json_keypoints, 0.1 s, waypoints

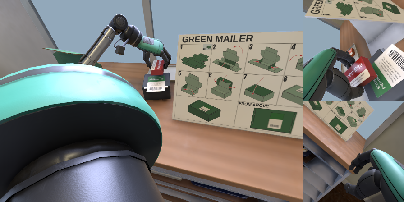R 412 -218 97, 20 27 -94, 54 77 33, 31, tips 15 24 125, 24 70 125, 6 70 125, -10 40 66, -21 39 60. L 358 570 128, 24 18 -96, -79 60 -8, 46, tips 15 -15 124, 24 -76 125, 6 -76 125, -11 -42 56, -22 -42 51. Base. Head 62 38. Camera 100 76 422, 28 70 -66, 88 -47 -12
{"right": {"points": [387.9, -249.8, 210.4, 397.9, -237.2, 88.8, 425.7, -197.9, 105.9], "thumb": [15.4, 24.0, 124.5], "index": [24.0, 70.1, 125.1], "middle": [6.2, 70.1, 125.3], "ring": [-10.0, 40.2, 65.7], "little": [-21.2, 38.8, 59.9]}, "left": {"points": [329.4, 549.0, 243.1, 331.5, 590.2, 125.7, 383.8, 550.7, 131.2], "thumb": [15.0, -15.0, 124.2], "index": [24.0, -75.7, 125.2], "middle": [6.3, -76.0, 125.5], "ring": [-10.5, -42.3, 56.2], "little": [-22.0, -41.5, 50.8]}, "base": [0.0, 0.0, 0.000], "head": [1.083, 0.663]}

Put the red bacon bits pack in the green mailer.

{"right": {"points": [388.0, -249.9, 209.9, 397.9, -237.4, 88.1, 426.1, -197.5, 105.6], "thumb": [15.7, 24.5, 124.5], "index": [23.7, 70.7, 125.0], "ring": [-10.1, 40.3, 65.7], "little": [-20.9, 38.7, 59.9]}, "left": {"points": [234.2, 527.0, 244.7, 240.8, 563.4, 127.7, 281.2, 532.2, 131.4], "thumb": [17.0, -30.0, 122.2], "index": [22.6, -68.5, 124.1], "middle": [6.1, -68.4, 123.8], "ring": [-10.8, -42.6, 55.9], "little": [-21.6, -41.5, 50.7]}, "base": [-0.2, 0.1, 0.000], "head": [1.069, 0.665]}
